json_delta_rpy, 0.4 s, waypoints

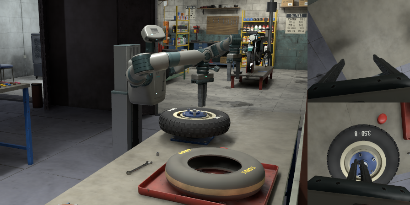R 520 -349 949, 0 -1 -100, -41 -91 1, 12. L 554 258 1015, 0 -1 -100, -24 -97 1, 114. Base. Camera 1076 -2225 1354, -40 89 -20, 91 41 0

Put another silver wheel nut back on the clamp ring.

{"right": {"position": {"x": -18.3, "y": 39.3, "z": -19.4}, "rotation": {"roll": 0.6, "pitch": 0.3, "yaw": 14.3}, "grip": 0.00}, "left": {"position": {"x": -0.1, "y": 0.4, "z": -0.1}}, "base": {"forward": 0.0, "left": -0.1, "turn_left": 0.0}}
